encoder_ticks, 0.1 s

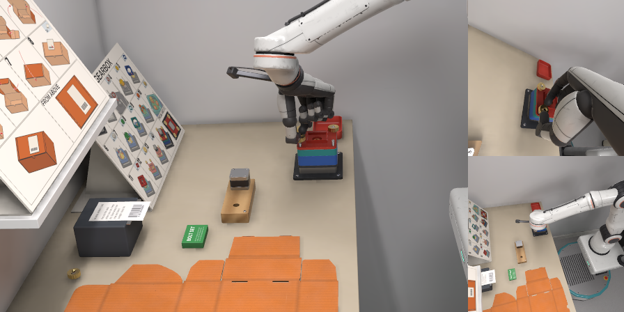R joints 9 13 108 -64 89 92, 508 -208 896, -3 -1 -100, -37 -93 2, 8, tips 24 45 155, 26 84 157, 9 63 94, -14 59 83, -31 58 76. Torso joints 405. Base. Camera 423 1433 1677, 13 -89 -44, -99 -11 -9
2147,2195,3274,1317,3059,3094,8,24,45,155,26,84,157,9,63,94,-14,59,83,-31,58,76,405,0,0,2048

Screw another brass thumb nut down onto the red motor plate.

2147,2196,3276,1318,3055,3098,0,25,48,154,26,81,156,9,63,94,-15,60,83,-30,58,76,405,0,0,2048
